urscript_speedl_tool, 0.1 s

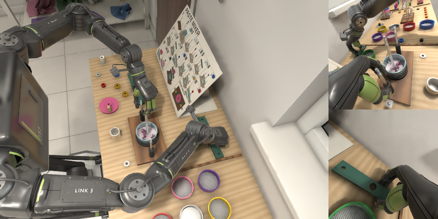R 222 900 409, 2 100 2, 95 -2 32, 36, tips 15 21 124, 24 72 125, 6 73 125, -10 40 66, -22 39 60. L -75 816 511, -19 94 -27, -77 3 63, 32, tips 15 -23 124, 24 -70 125, 6 -71 125, -10 -41 62, -21 -38 57. Base. Camera 916, 2 85 53, 100 -2 0

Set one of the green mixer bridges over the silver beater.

speedl(in_tool([0.000, 0.000, 0.000, 0.00, 0.00, 0.00]), a=5) # right
rq_move(194) # right
set_thumb([0.011, 0.068, -0.010]) # right
set_index([-0.007, -0.044, 0.000]) # right
set_middle([0.000, -0.036, 0.000]) # right
set_ring([0.000, 0.000, -0.020]) # right
set_little([0.000, 0.000, -0.020]) # right
speedl(in_tool([0.065, -0.002, -0.179, 0.00, 0.00, 0.00]), a=5) # left
rq_move(169) # left
set_thumb([0.000, 0.000, 0.000]) # left
set_index([0.000, 0.000, 0.000]) # left
set_middle([0.000, 0.000, 0.000]) # left
set_ring([-0.010, 0.001, 0.008]) # left
set_little([0.000, 0.000, 0.000]) # left
set_base([0.000, 0.000, 0.00])
